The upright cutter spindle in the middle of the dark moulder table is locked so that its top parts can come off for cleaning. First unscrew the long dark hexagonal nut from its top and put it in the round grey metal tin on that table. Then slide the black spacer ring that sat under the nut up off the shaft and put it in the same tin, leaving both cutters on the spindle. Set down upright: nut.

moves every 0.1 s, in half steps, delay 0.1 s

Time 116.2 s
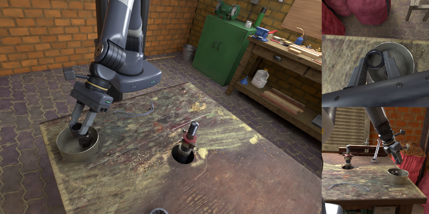C539 R449603335468580449416500554034e470498427

R467520498498508501500
R486510500
hold
hold
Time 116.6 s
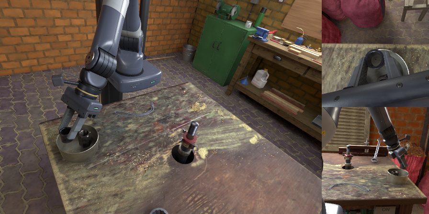C539 R443607334465580451419500558034e468501422

hold
R502514503
R505534507
R503556505
R501564504502500499500
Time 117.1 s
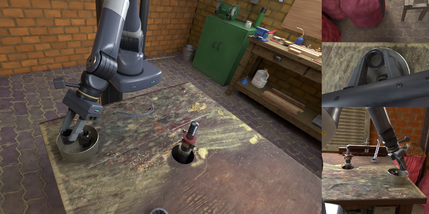C539 R444612335465579450419500558034e468504418

R499556503
R499540503
R502526503
R501518502
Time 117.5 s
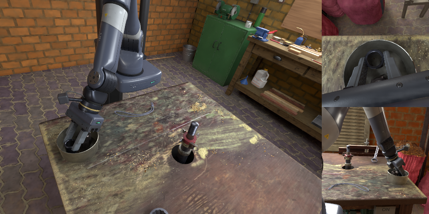C539 R444624335465580451419500558034e467509412

R499508503
R499502503
hold
hold
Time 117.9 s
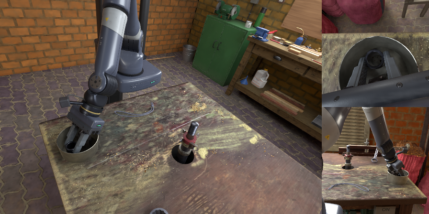C539 R444625335465580451418500558034e467509411

R500502500500500500510
hold
hold
hold
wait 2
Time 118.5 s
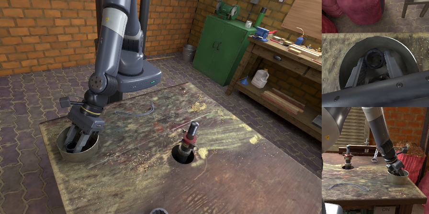C539 R444625335465580451418500558042e467509411

hold
hold
R499488503
R498472501
R500452500
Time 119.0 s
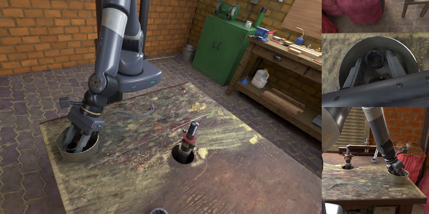C539 R444625335465580451418500558044e467509411

R500434500
R503420505
R506416513
R515420521
